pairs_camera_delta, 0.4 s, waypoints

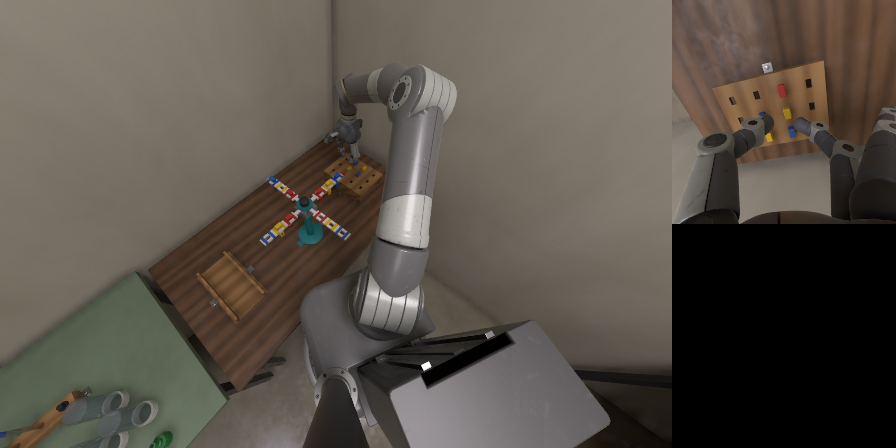R 47 -299 985, 1 53 85, -54 -71 45, 26, tips 0 -26 176, 30 123 159, 0 24 178, -30 125 157. Base. Camera 869, 0 -50 -86

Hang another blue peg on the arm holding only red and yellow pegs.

position x=+45 y=-17 z=+76 rotation rx=-0.1 ry=-7.1 rz=-13.6 thumb thumb_x=+0 thumb_y=+0 thumb_z=+0 index index_x=+0 index_y=+3 index_z=-3 middle middle_x=+0 middle_y=+1 middle_z=+0 ring ring_x=+0 ring_y=+1 ring_z=+0 | base forward=+0 left=+0 turn_left=+0.0
